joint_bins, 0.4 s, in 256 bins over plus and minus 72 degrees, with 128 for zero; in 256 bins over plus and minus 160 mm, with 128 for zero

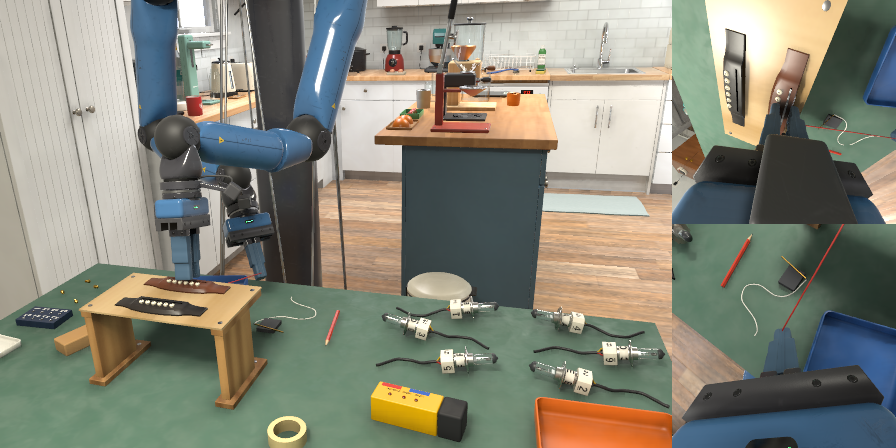R joints -55 -19 105 -15 -51 -155, 321 52 860, 49 35 -80, 59 -81 0, 0. L joints -29 18 88 -11 -95 -67, 543 3 962, 26 7 -96, -96 8 -26, 14. Torso joints 790. Base. Camera 1351 414 1350, -92 -18 -34, -18 98 -3

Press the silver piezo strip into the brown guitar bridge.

129 128 128 127 128 129 0 128 128 129 128 127 128 38 128 128 128 128
